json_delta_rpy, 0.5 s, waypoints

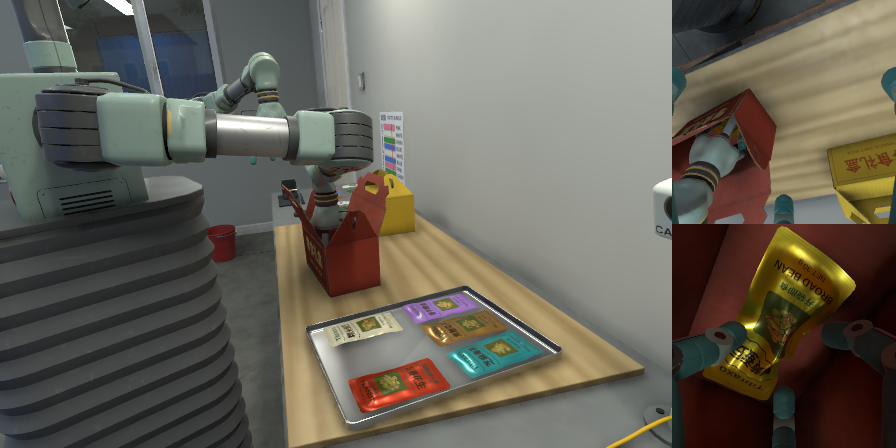R 500 -66 48, 0 0 -100, -96 27 0, 62, tips 0 -39 147, 34 20 146, -34 20 147. L 488 163 303, -3 -8 -100, 27 96 -9, 142, tips 0 82 147, 71 -41 147, -71 -41 147. Base. Camera 38 -814 426, 52 80 -31, 82 -56 -9

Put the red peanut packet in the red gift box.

{"right": {"position": {"x": -3.1, "y": -16.9, "z": 182.3}, "rotation": {"roll": -0.3, "pitch": 0.0, "yaw": -4.5}, "thumb": {"thumb_x": 0.0, "thumb_y": 0.0, "thumb_z": -0.7}, "index": {"index_x": 0.7, "index_y": 0.1, "index_z": 0.5}, "middle": {"middle_x": -0.6, "middle_y": 0.8, "middle_z": 0.0}}, "left": {"position": {"x": 0.0, "y": 0.0, "z": 0.1}, "rotation": {"roll": 0.1, "pitch": 0.1, "yaw": 0.0}}, "base": {"forward": -0.1, "left": 0.0, "turn_left": 0.0}}
